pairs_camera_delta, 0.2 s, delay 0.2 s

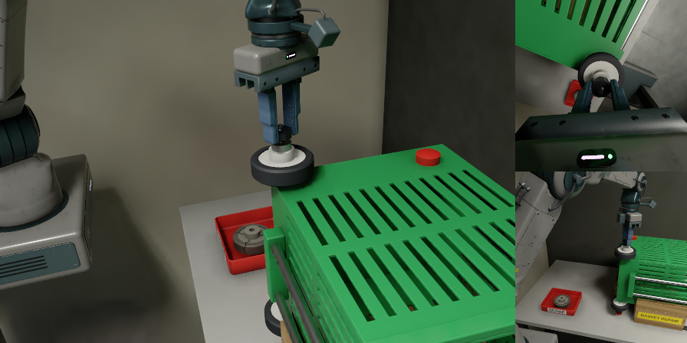R 32 -58 691, 7 88 47, -73 36 -58, 29. Base. Camera 691, -7 -88 -47

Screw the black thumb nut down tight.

position x=+0 y=+0 z=+0 rotation rx=+3.5 ry=+41.8 rz=+22.2 grip=-29 | base forward=+0 left=+0 turn_left=+0.0
